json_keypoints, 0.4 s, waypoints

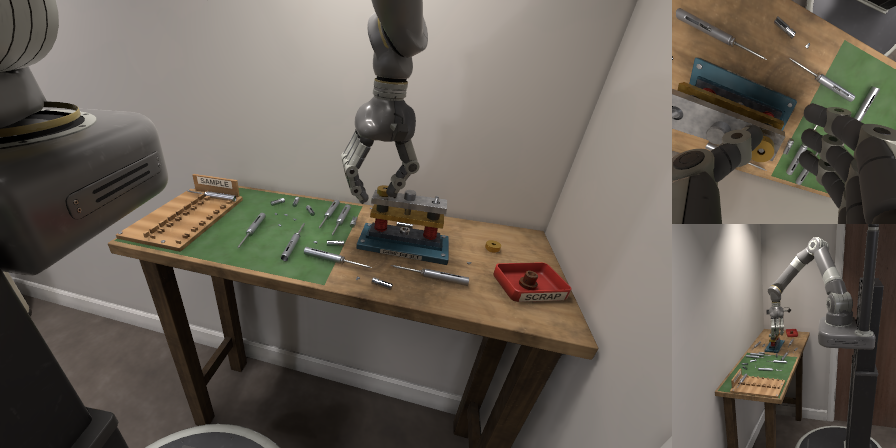R 452 -327 972, -1 5 -100, -27 96 5, 43, tips 0 -36 176, 30 30 178, 0 30 178, -30 30 178. Base. Camera -189 -354 1254, 85 14 -51, 18 -98 2
{"arm": {"points": [453.1, -333.0, 1091.4, 460.4, -357.4, 969.9, 443.1, -296.5, 973.2], "thumb": [0.0, -36.4, 176.4], "index": [30.3, 29.8, 178.0], "middle": [0.0, 30.2, 178.4], "ring": [-30.3, 30.1, 177.8]}, "base": [0.0, 0.0, 0.000]}

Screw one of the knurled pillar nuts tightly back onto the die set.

{"arm": {"points": [465.3, -334.0, 1103.6, 471.7, -357.2, 982.1, 455.1, -298.2, 985.5], "thumb": [0.0, -33.8, 176.0], "index": [30.3, 30.1, 178.1], "middle": [0.0, 30.1, 178.4], "ring": [-30.3, 29.6, 177.8]}, "base": [0.1, 0.0, 0.000]}
